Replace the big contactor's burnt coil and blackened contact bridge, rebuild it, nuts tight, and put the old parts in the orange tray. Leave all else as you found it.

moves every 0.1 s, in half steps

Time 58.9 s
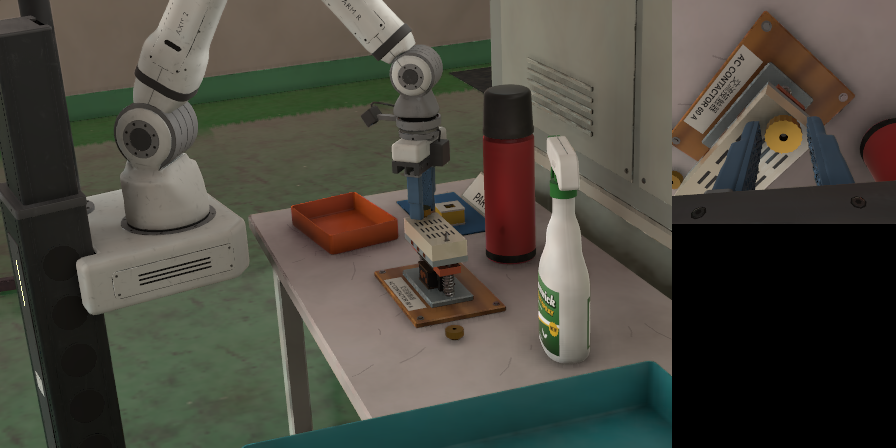C521 R523658673500600500557500582034e458536693

R500500500498620501500
R500500500498620501500
R500500500499618498500
R500500500499618498500
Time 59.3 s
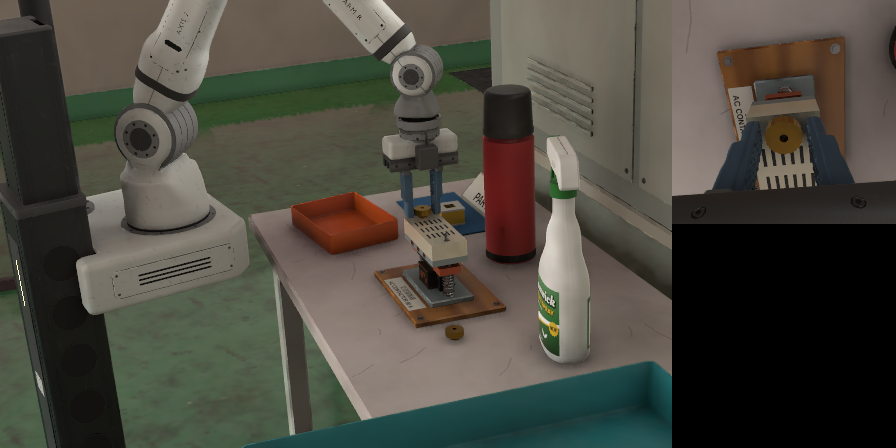C521 R523658673500600500599500513034e458536693

R500498500500620500500
R500500500500620500500
R500500500500620500500
R500500500498620501500
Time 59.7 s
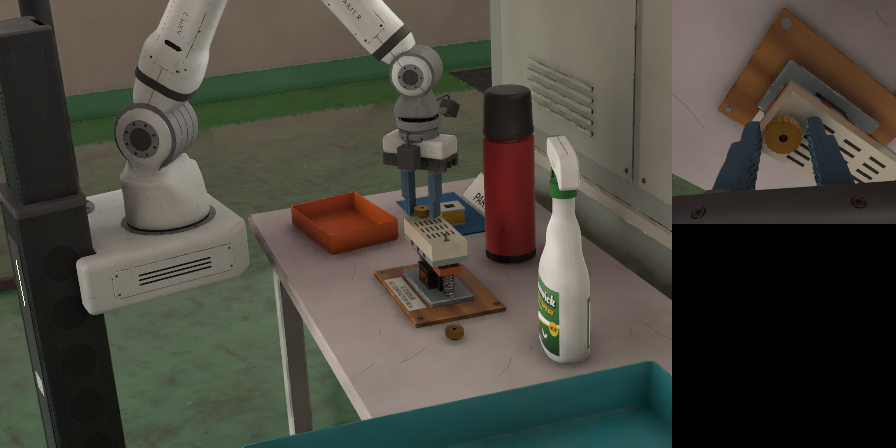C521 R523658673500600500576500435034e458536693

R500500500498620501500
R500500500497620499500
R500500500499612498500
R500498500500572500500
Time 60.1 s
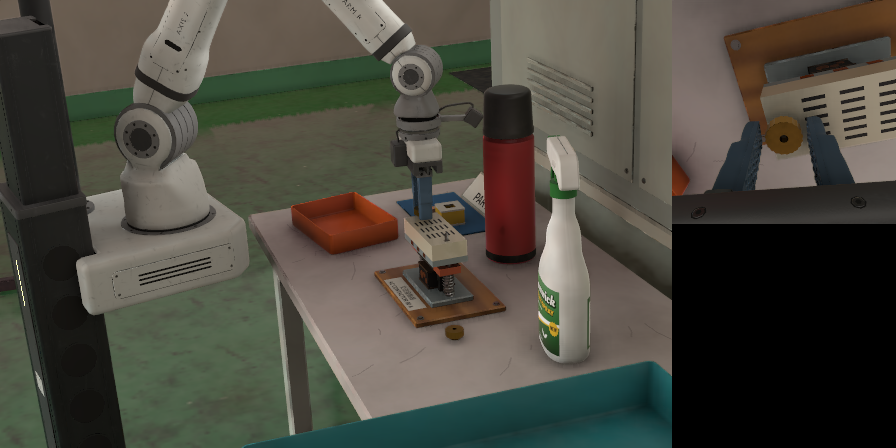C521 R523658673500600500504500400034e458536694

R500500500500530500500
hold
hold
R500500500500498500486
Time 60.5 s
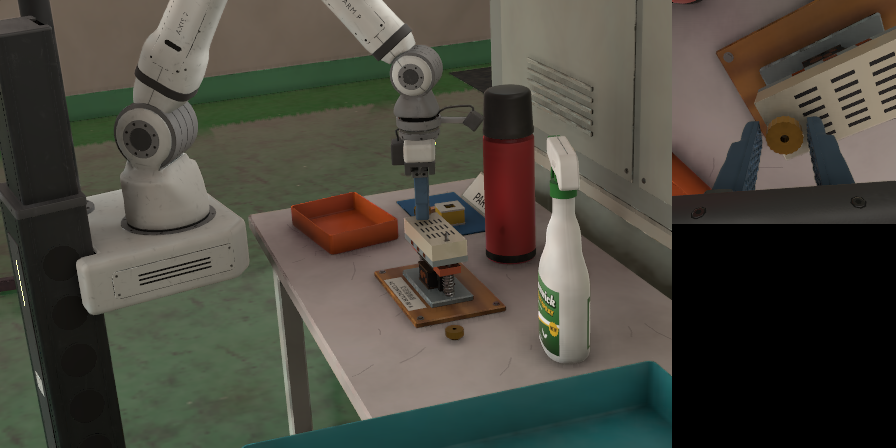C521 R523658673500600500491500400034e458536694

hold
R500500500500500500500
hold
hold
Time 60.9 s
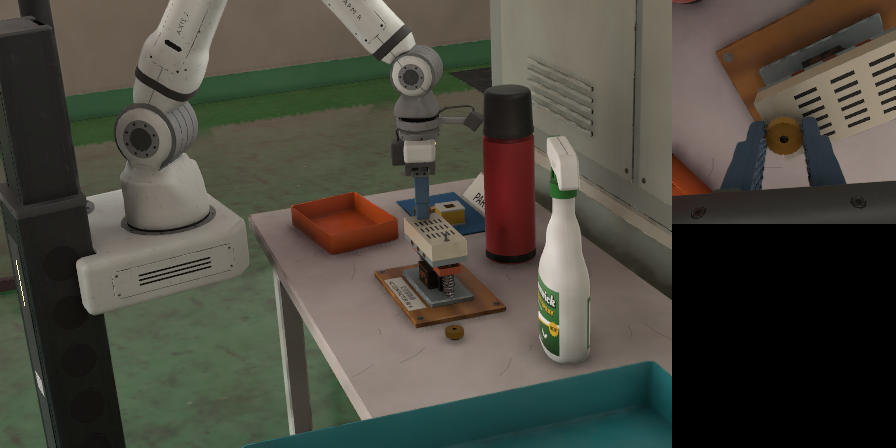C521 R523658673500600500491500400026e458536693

hold
R498498501500492500492
R498498501500454500500
R498498501500410500500
R498498501500386500500
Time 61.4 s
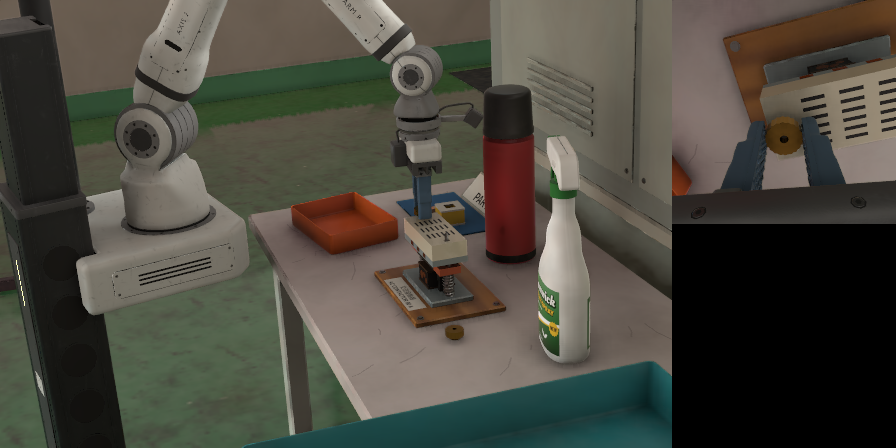C521 R523658673500600500521500402026e458536694

R500498500501380502500
R500498500501380502500
R500498500501380502500
R500498500501382502500
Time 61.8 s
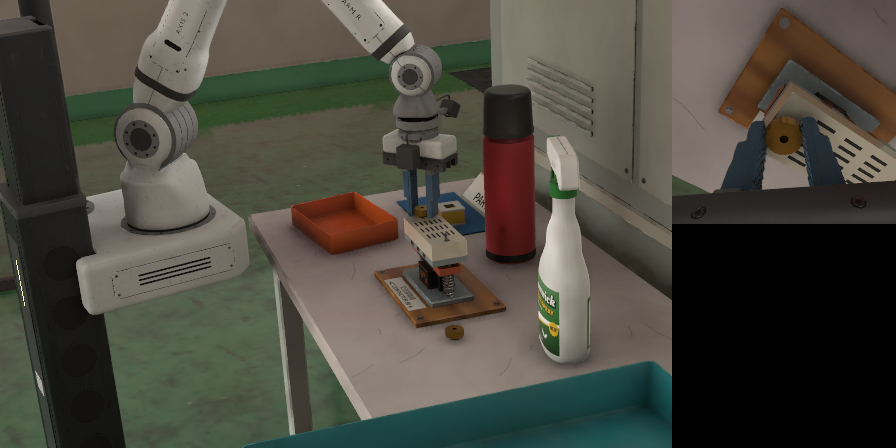C521 R523658673501600499587499451026e458536694

R500498500501382502500
R500498500501380502500
R500498500501380502500
R500498500502380504500
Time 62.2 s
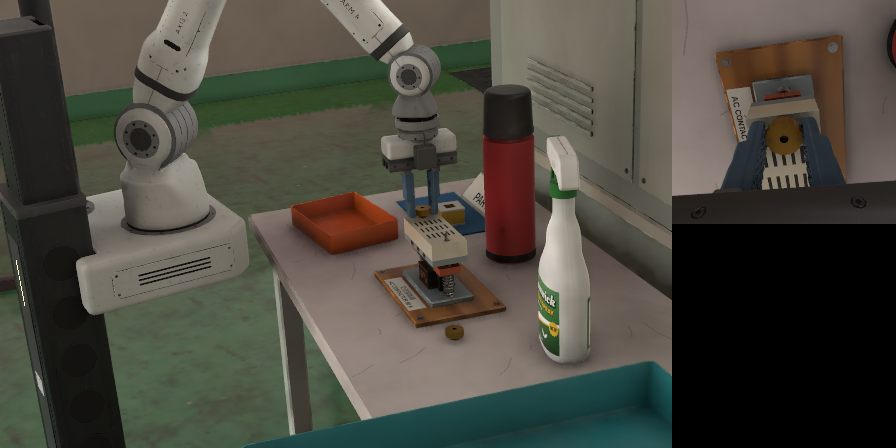C521 R523658673501600500595499531026e457536694

R500498500502380504500
R502498499501380502500
R502498499500380500500
R502498499500380500500
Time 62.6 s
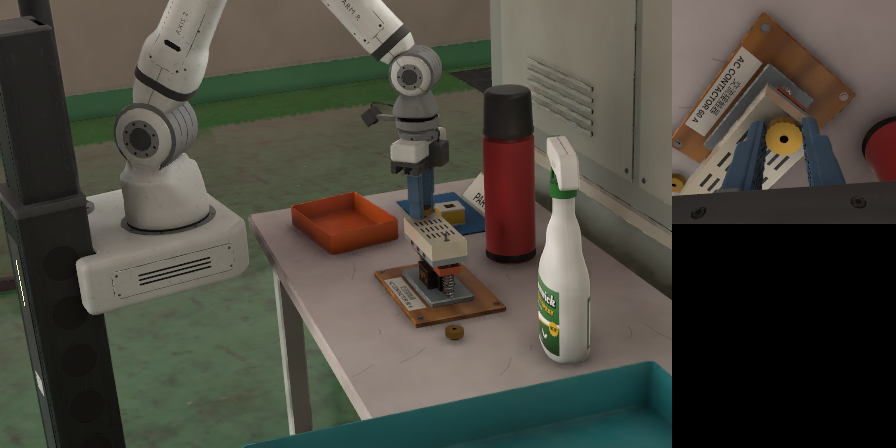C521 R522658673500600500541500591026e458536693

R502498499500380500500
R502498499500380500500
R503498501501380502500
R503498501501380502500
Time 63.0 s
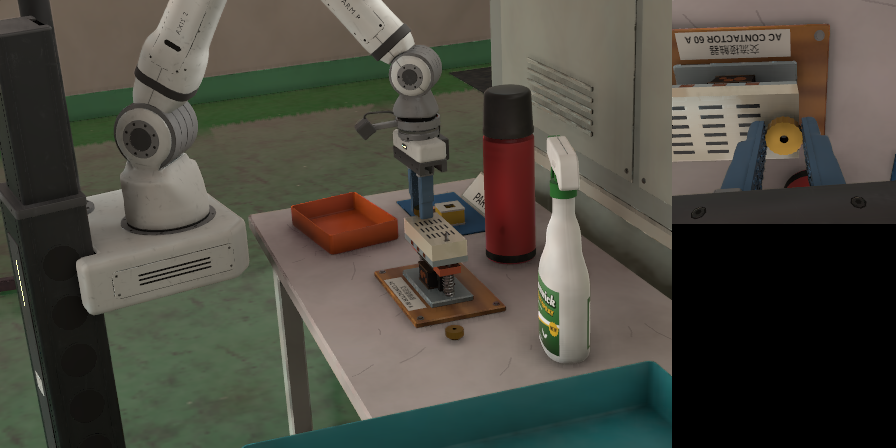C521 R522658673500600500459500591026e458536693

R501498502500380500500
R501498502502380499500
R501498502503380501500
R501498502501380502500
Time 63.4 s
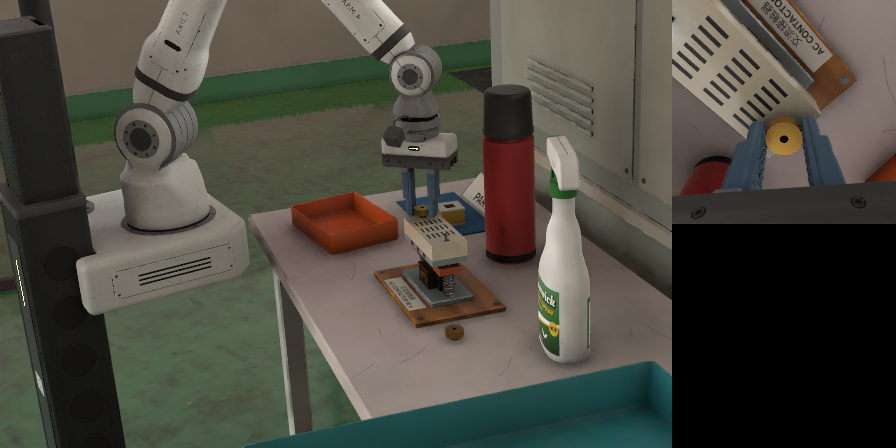C521 R523658673500600500405500531026e458536694

R501498502501380502500
R501498502501380502500
R501498502501382502500
R499498503501382502500
